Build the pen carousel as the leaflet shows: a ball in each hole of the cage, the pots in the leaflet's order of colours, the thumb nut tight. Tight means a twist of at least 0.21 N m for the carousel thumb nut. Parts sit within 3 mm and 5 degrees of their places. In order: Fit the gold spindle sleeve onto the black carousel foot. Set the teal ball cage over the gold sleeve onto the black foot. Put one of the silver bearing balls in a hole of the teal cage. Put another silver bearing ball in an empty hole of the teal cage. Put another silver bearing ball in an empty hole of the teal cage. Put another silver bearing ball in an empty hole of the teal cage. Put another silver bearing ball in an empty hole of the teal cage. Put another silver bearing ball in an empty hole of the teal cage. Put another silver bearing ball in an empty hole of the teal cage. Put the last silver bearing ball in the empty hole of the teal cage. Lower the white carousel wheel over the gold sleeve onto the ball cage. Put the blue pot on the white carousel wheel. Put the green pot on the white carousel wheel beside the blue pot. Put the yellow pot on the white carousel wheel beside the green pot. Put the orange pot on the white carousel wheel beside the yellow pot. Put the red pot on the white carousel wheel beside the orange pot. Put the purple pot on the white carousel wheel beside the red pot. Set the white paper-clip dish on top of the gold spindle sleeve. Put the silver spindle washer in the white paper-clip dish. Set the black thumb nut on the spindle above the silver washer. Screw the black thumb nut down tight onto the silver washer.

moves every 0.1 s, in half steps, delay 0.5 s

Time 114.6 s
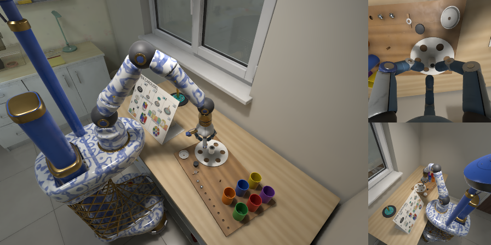C545 R526698402505600502502498600025t500479632i518510632m482510633e464579411

R491560411497472503500e529544445
R490562424498476501500e527546452
R492554449498484501500e521538463
R495542474
R498522490
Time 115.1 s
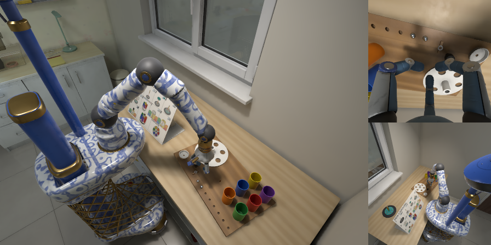C545 R522712375501600501475499597025t500479632i518510632m482510633e472587394

hold
hold
R501500502
hold
hold
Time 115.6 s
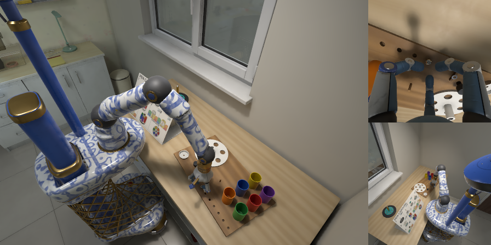C545 R521725363500600500463499593025t500479632i518510632m482510633e477596385

R502514499
R501530497
R501536497
R501532497t500503500i498499500m502499500
R501522497t500505500i496498500m504498500
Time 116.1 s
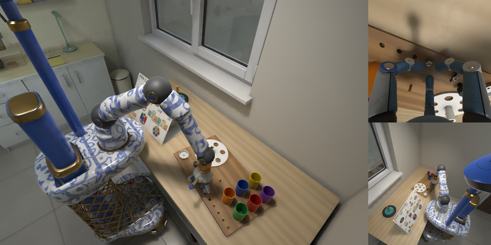C545 R521725363500600500463500593025t500479632i518510632m482510633e477596385

Rt500505500
R500504500t500504501i496498501m504498501
Rt500503501i496498501m504498501
Rt500503501m504498501
Rt500504500i501501500m500499500
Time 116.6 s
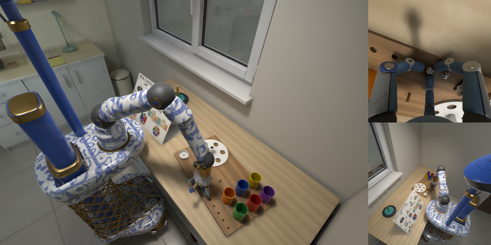C545 R521732363500600500463500593021t500482632i517509632m484510632e480602383

Rt500500499i498499499m502499499
Rt500502497i494497496m505497496
R498504501t500504496i490494494m509494494
Rt500506497i490494494m510494494
R500500500t500506497i491495495
R500490500m509496495
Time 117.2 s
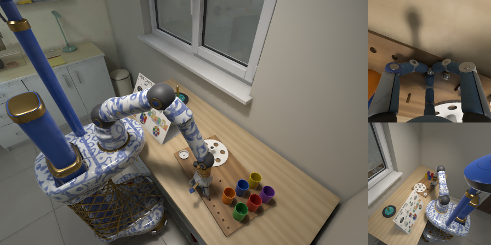C545 R521732363500600500463500593013t500488633i514508633m487508633e480602383

R500474500
R497454499m509496494
R497440499
R500448500
R501462502
